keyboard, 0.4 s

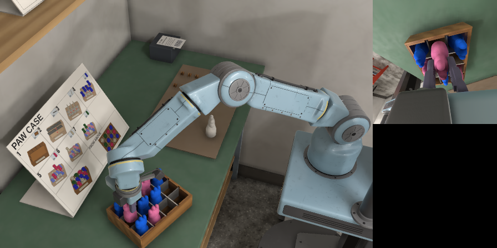R -148 949 676, -1 100 2, -72 -2 69, 23. Base. Camera 1866, 0 68 73, 100 -1 0

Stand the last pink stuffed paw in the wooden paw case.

> f35 x5
